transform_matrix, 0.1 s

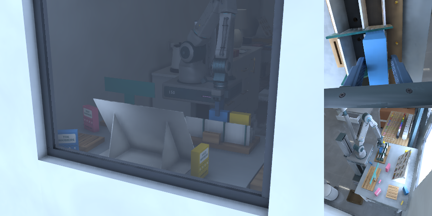R 277 239 921, 0 0 -100, -100 0 0, 45. Base. Camera 2051 885 1507, -84 -45 -29, -47 88 -1
matrix: 0.001 -1.000 -0.001 0.277 -1.000 -0.001 -0.003 0.239 0.003 0.001 -1.000 0.921; gripper: 0.045
base: 0.000 0.000 0.000

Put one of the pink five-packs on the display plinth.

matrix: 0.000 -1.000 -0.001 0.277 -1.000 0.000 -0.003 0.239 0.003 0.001 -1.000 0.927
